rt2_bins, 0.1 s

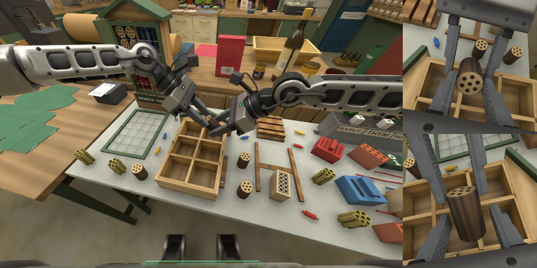R 412 -42 144, 17 69 -71, 97 -23 0, 52. L 418 -12 174, -16 -69 -71, -97 24 0, 35. Base. Head 0 49. Camera 118 0 443, 66 0 -75, 0 -100 0

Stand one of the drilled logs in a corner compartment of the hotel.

0 127 126 130 128 128 128 135 128 128 128 128 128 128 192 128 128 128 128 128
